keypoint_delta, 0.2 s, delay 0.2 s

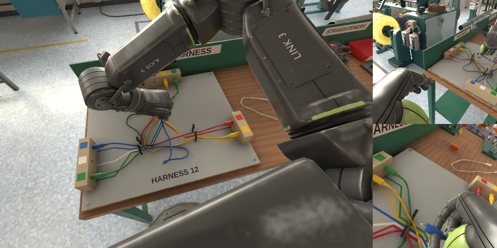R -87 421 323, -9 97 21, 94 1 34, 0, tips 18 36 104, 19 57 107, 6 43 71, -10 40 63, -21 39 57. L -563 230 97, 60 79 -11, -29 8 -95, 96, tips 15 12 123, 21 -106 124, 4 -106 125, -13 -107 122, -28 -104 102. Base. Head -23 57. Camera 487, 0 84 55, 100 0 0

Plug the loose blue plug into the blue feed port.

R483505560503499509504499506t503522487i505478485m500500495r500500495l500500496 L500500501500500499500500499 B500500500 E500500
